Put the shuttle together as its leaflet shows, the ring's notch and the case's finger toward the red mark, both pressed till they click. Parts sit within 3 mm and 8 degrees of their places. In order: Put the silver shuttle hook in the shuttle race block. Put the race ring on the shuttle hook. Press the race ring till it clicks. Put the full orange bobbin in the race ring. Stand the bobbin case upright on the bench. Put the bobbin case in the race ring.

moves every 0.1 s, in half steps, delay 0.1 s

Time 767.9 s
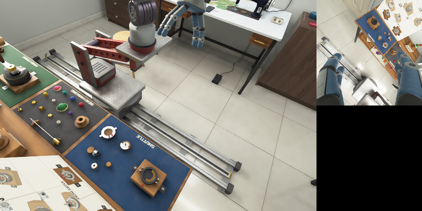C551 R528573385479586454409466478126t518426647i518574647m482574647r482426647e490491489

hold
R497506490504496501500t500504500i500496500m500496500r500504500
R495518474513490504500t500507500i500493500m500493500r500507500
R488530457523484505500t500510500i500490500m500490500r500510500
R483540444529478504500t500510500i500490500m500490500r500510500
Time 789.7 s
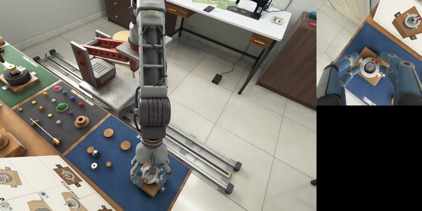C551 R507642289502592462400500495046t518470647i518531647m482531647r482469647e498544399

R500504500t500501500i500499500m500499500r500501500
Rt500501500i500499500m500499500r500500501
R500502500t500506499i500492498m500491498r500508498
R500502500500498502500t500518494i500475491m500475491r500525491
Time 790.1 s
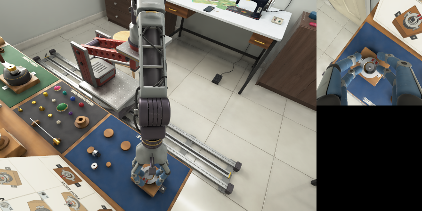C551 R507642289502592462400500495035t518475646i518526646m482525646r482474647e498544398

R500506500t500501500i500500501m500500501r500501500
R500510500t500494502m500509503r500492503
R500512500
R500514500
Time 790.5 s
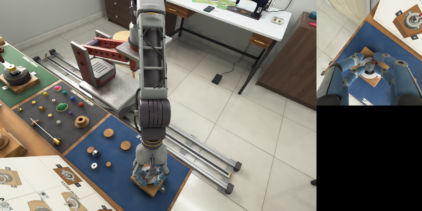C551 R507643289502592462400499494027t518478646i518521646m482518645r482482645e498545398

R500518500m500508502r500492502
R500524500t500499500m500509502r500491502
R500526500m500510503r500489503
R500528500m500512503r500488504
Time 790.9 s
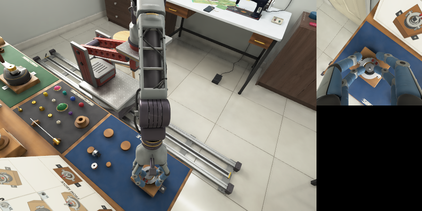C551 R507644289502592462400499494032t518476647i518524647m482518644r482482644e498545398

R500528502m500513504r500487504
Rm500514504r500485505
Rm500516505r500484505
Rm500517505r500482505
Rm500518505r500481506
Rm500520505r500479506
R498522502t500502500i500499500m500512505r500487505
R494498501502502500500t500503499i500494499m500502502r500497502
R482472504t500501500i500499500m500506503r500493503
R457466512500508500500m500507502r500493502
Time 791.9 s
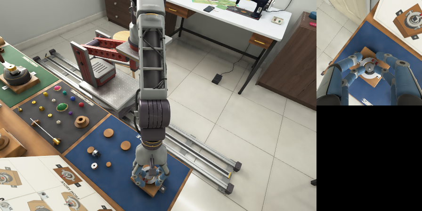C551 R506644289502593463400500494030t518477646i518523647m482518645r482481645e498546398

R432472519498516500500m500504501r500497501
R411492526500526500500m500501500r500500499
R399496529500532500500m500499499r500501499
R393502532500536500500
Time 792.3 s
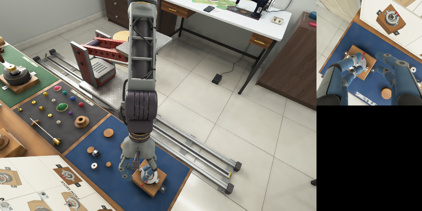C551 R494639293498593463400500505030t518477646i518522647m482524647r482476647e492540401

R395506532502536502500m500499500
R397508528502536502500
R400512525502532500500
R412518520500526500500
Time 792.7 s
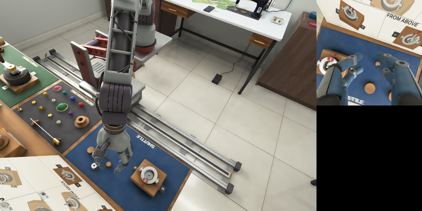C551 R472640299489593465404500529030t518477646i518522647m482523647r482477646e484536404

R429522513500520500500
R452526506500514500500
R472526500500508502500
R487518496
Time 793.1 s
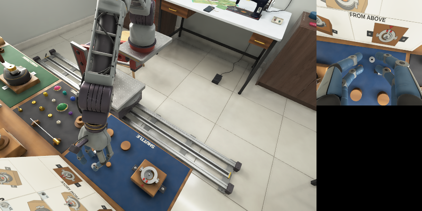C551 R457644302484593467410500544030t518477646i518522647m482523647r482477646e478537403

hold
R500500500
hold
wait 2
R499514496500502498500
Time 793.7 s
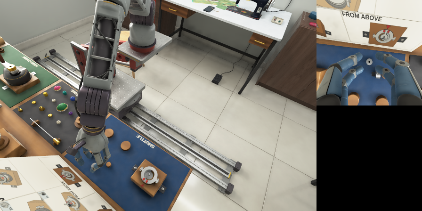C551 R455646302483593467411499545030t518477646i518522647m482523647r482477646e477539402

R497526492500506498500
R494536489
R494530489500504500500
R495528491
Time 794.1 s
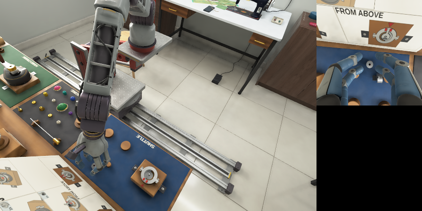C551 R455651300483593468412500547030t518477646i518522647m482523647r482477646e477542400

R497518494
R499510496
R500502498
hold
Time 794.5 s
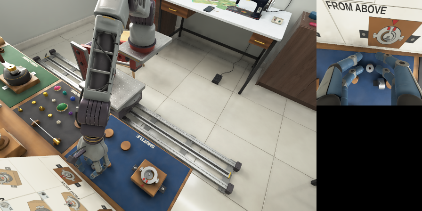C551 R454655299483593468412500548030t518477646i518522647m482523647r482477646e476546398

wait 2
Rt500503500i500496500m500496500r500503500
Rt500505500i500495500m500494500r500504500
Ri500495500
Rt500505500i500495500m500494500r500504500
Rt500505500i500496500r500504500
